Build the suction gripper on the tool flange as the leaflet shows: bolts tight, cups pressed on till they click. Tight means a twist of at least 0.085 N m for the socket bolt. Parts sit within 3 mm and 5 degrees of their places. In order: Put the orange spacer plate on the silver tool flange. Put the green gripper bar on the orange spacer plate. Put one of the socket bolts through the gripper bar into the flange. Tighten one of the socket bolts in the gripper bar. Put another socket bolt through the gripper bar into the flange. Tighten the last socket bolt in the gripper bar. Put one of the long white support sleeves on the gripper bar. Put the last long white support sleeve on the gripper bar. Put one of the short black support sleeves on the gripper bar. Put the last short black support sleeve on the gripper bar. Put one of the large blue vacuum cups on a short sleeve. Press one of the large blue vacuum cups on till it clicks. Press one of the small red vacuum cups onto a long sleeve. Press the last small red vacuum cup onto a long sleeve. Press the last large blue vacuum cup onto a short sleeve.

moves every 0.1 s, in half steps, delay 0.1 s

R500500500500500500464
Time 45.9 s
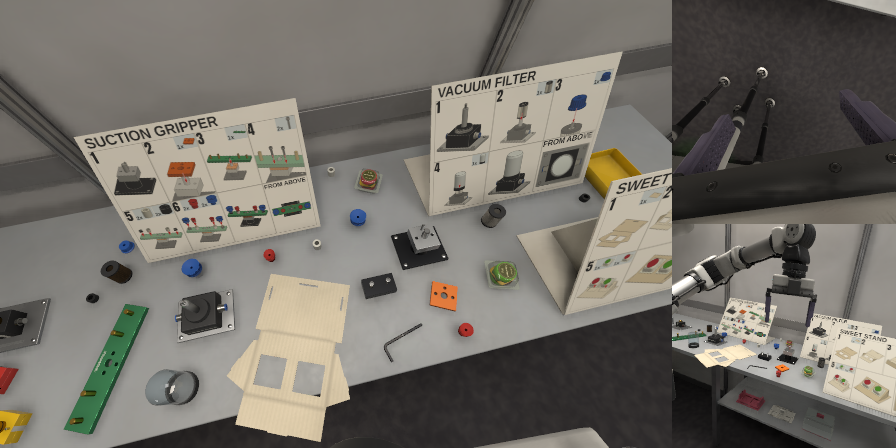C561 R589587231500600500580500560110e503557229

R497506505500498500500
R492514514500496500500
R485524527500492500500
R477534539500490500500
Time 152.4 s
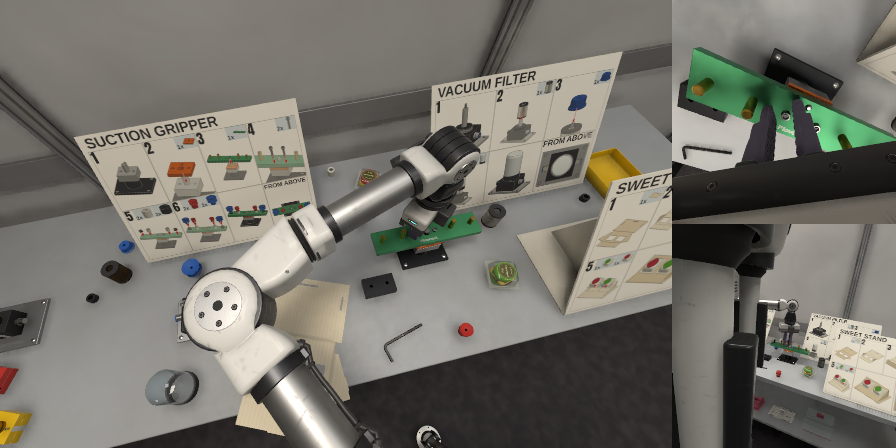C561 R539644323500600500564500577019e466594271

R494458499
R484450499
R465454500
R447470502
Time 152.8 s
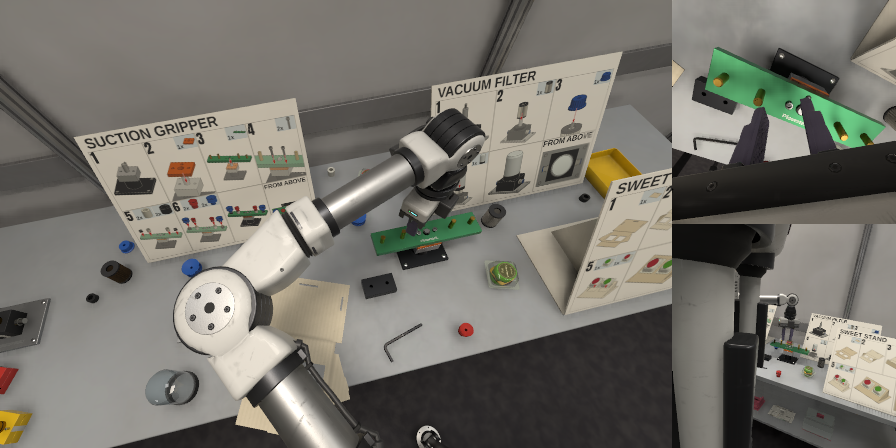C561 R537635323500600500564500577038e465590270

R436490504
R427506504
R417518504
R409524503
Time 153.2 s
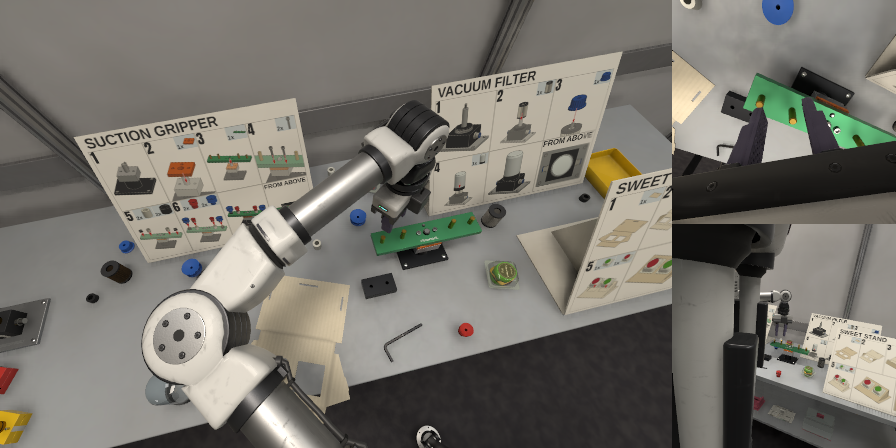C561 R524634324500600500564500577038e460589263

R401526505
R397526505
R399526505
R407526503
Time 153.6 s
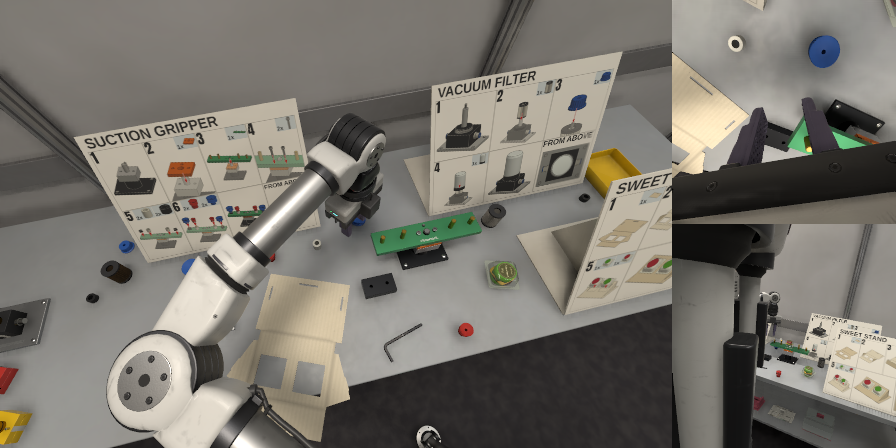C561 R503639325500600500564500577038e452592253

R419528503
R431528503e484520470
R449538501
R467546500
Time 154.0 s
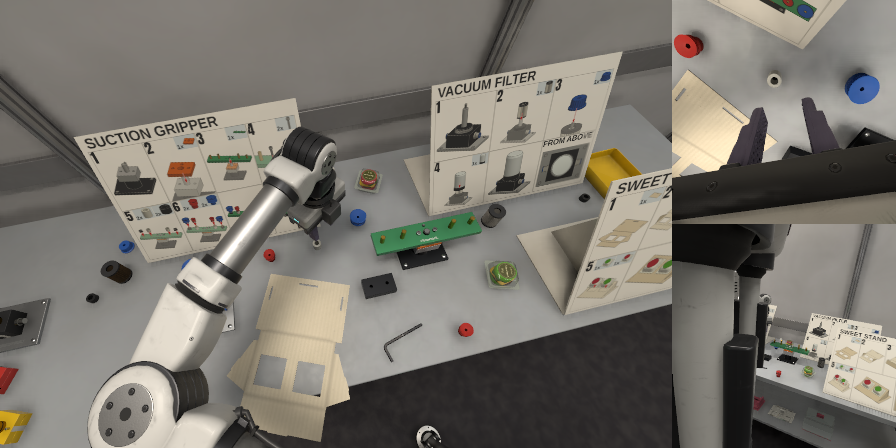C561 R487645326500600500564500577038e447596246

R484542501
R494530501
R500518500
hold
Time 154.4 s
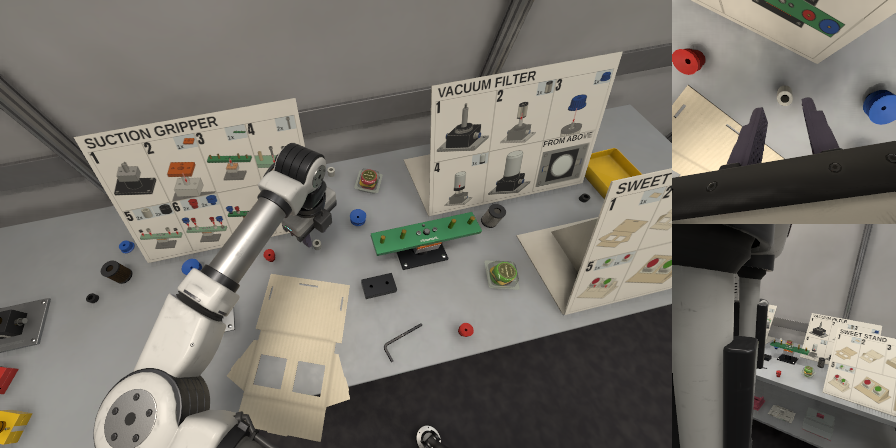C561 R484653326500600500564500577038e446600244

hold
hold
R500510500
R500524500
R500540500
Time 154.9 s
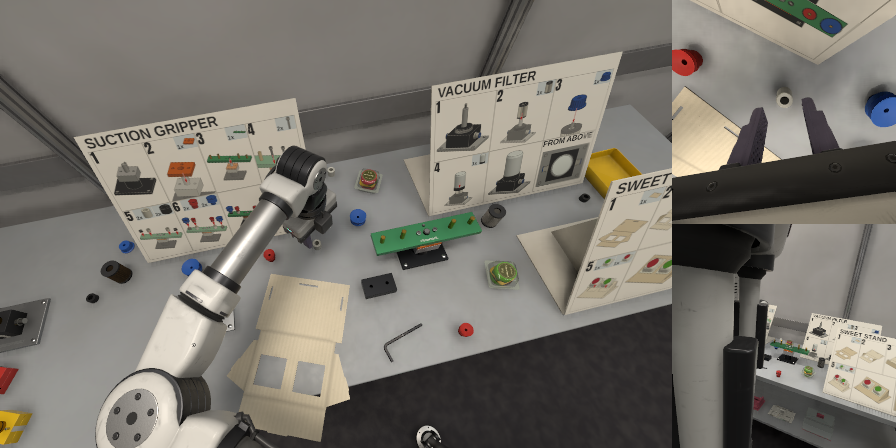C561 R484655326500600500564500577038e446602244

R502546500
R502540500
R500530500
R500516500
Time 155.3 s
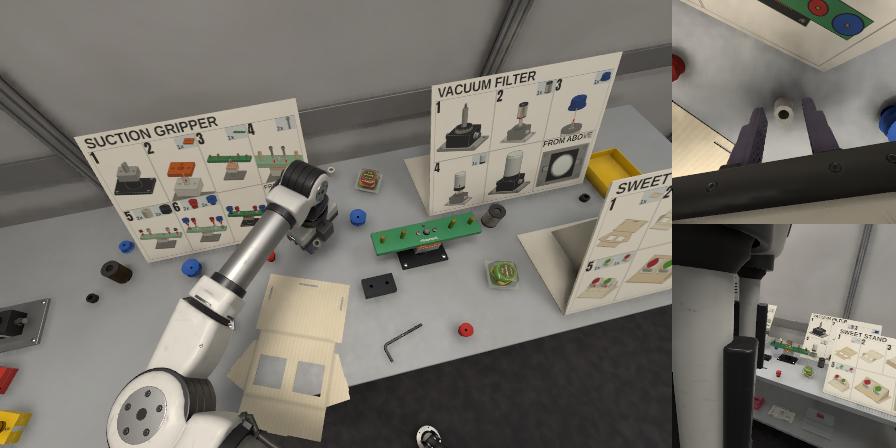C561 R484663326500600500564500577038e446605244

hold
hold
R500500500500500500463
hold
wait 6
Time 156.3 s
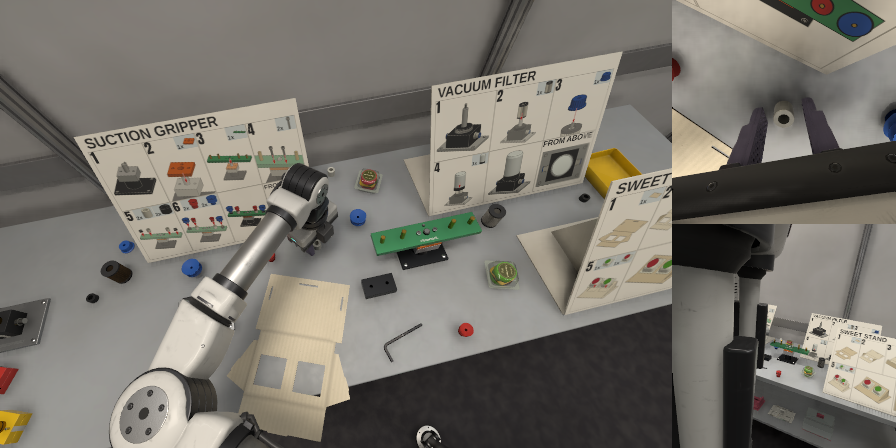C561 R484664326500600500564500577035e446606244

hold
hold
R500498500
R500488500
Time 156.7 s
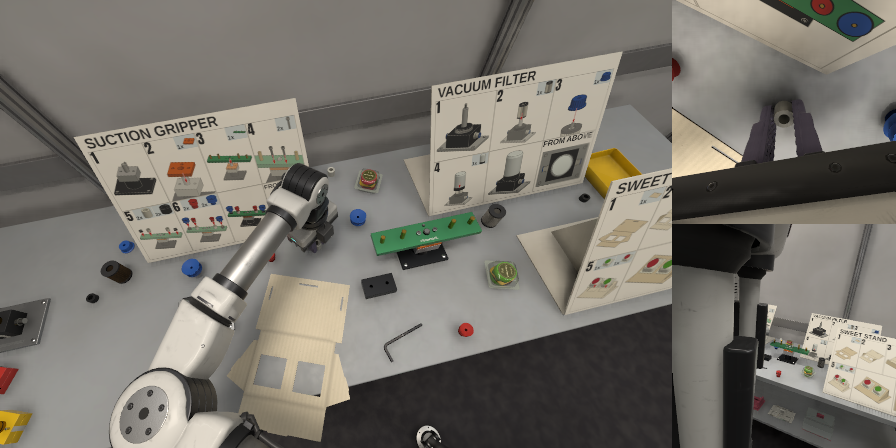C561 R484664326500600500564500577019e446606244

R500474500
R506454499500498500500
R514442499e500480502
R532438498500496500500
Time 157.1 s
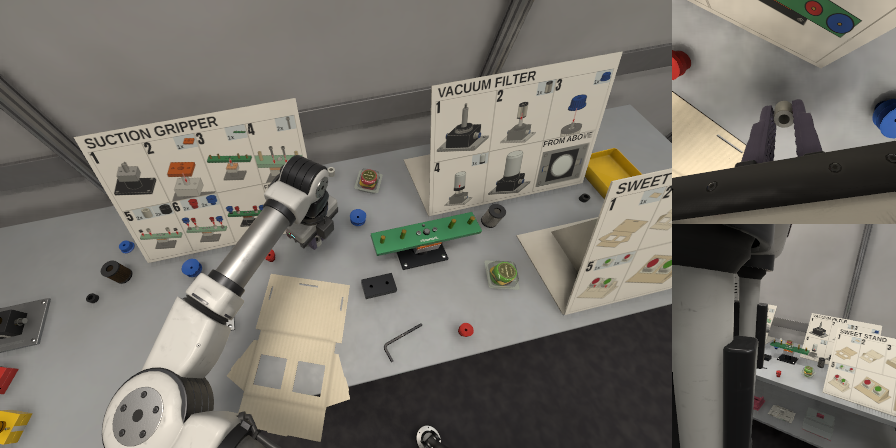C561 R485657326499600500563500578019e446603244

R552442494500496500500
R572446492500496500500
R582446491500496500500
R590444491500494500500
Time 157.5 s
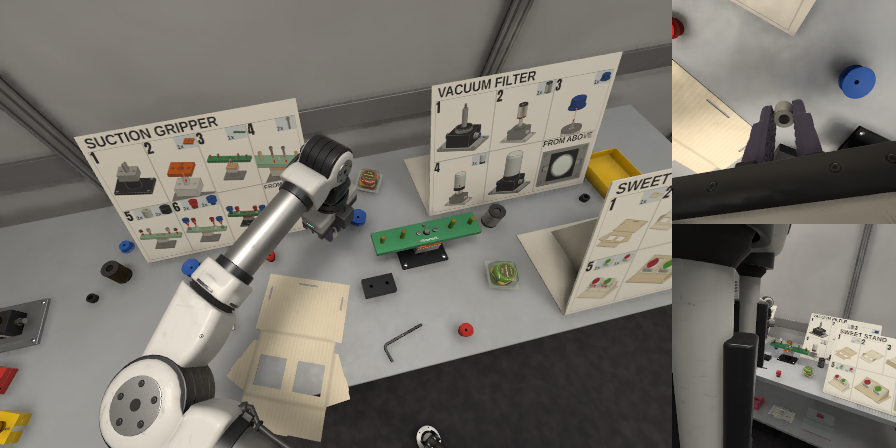C561 R497645325500600501561500579019e448598247

R592444489500494500500
R592446491500494498500
R586448492500494498500e533440536
R574456492e532434529
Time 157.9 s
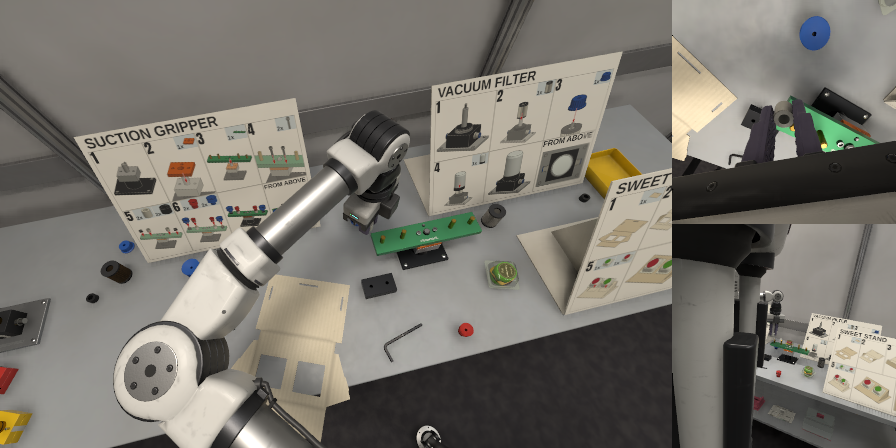C561 R515634322500600501557500582019e453591256

R564462492500496500500e530454527
R554476494
R544490496500498500500
R532512496500498500500
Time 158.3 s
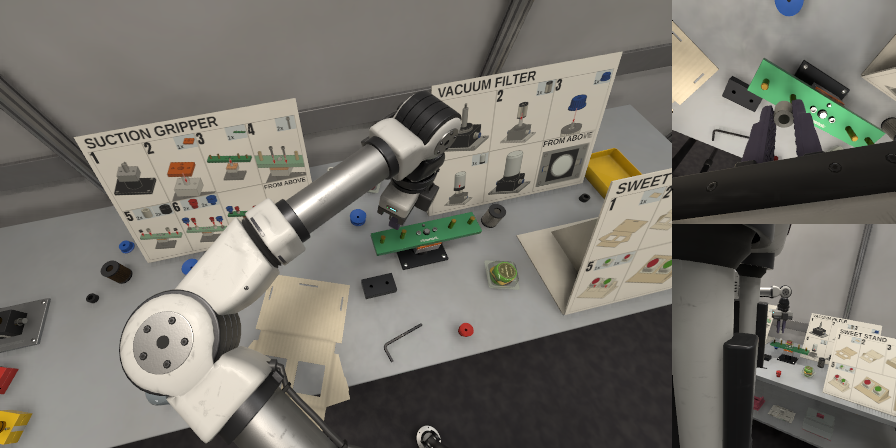C561 R529627321499600500555500583019e460581262

R522528498
R510536500
R504530501
R500516500
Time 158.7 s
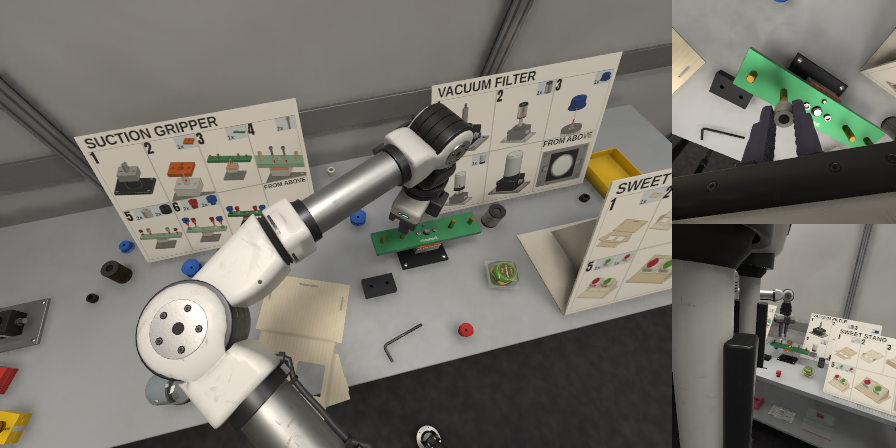C561 R532633321500600500555500584019e461584264

R500506498
hold
R500500500500498500500
hold
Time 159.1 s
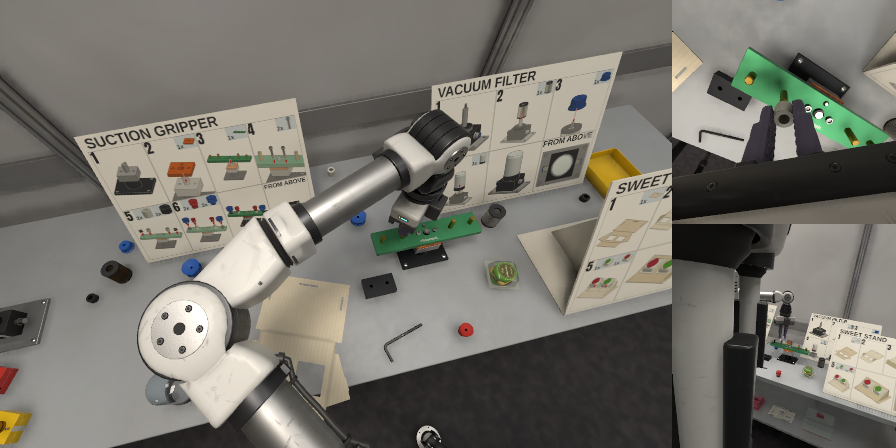C561 R532634320500600501554500584019e461584264

hold
R498508500
R496518503498500500500
R498522502
